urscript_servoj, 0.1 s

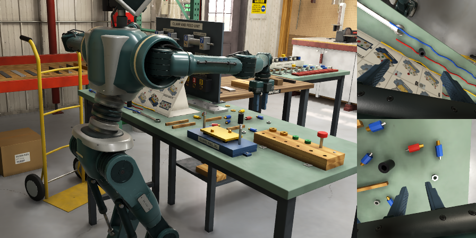R joints 87 20 -89 52 -93 88 -57, 612 -173 79, 0 -2 -100, 100 0 0, 38. L joints 109 94 -93 134 -79 102 -120, 280 361 173, -1 0 -100, -32 95 0, 110. Torso joints 420. Base. Camera -679 -1328 506, 57 77 -28, 81 -59 3
servoj([1.5123, 0.3415, -1.5525, 0.9092, -1.6306, 1.5436, -0.9977]) # right
rq_move(168) # right
servoj([1.9059, 1.6419, -1.6263, 2.3423, -1.3854, 1.7888, -2.0939]) # left
rq_move(0) # left
set_torso([0.420])
set_base([0.000, 0.000, 0.0000])

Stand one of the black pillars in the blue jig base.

servoj([1.5116, 0.3531, -1.5529, 0.9553, -1.6314, 1.5450, -0.9631]) # right
set_base([0.000, 0.000, -0.0001])
